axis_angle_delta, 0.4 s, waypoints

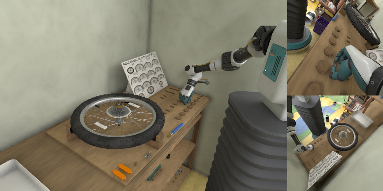R 215 -602 788, 0 0 -100, 60 80 1, 11, tips 17 24 107, 18 57 108, 6 43 74, -10 40 66, -21 39 59. Base. Camera 464 666 1477, 4 -89 -45, -100 -6 4

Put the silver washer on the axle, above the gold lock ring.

position: -0.1 -0.1 -0.2; rotation: -0.96 0.26 0.09 0.2; gripper: 0.0; thumb: 0.0 0.5 -0.2; index: 0.1 -0.3 -0.2; middle: 0.0 0.0 -0.3; ring: 0.0 0.0 -0.3; little: 0.1 0.0 -0.3
base: 0.0 0.0 0.0
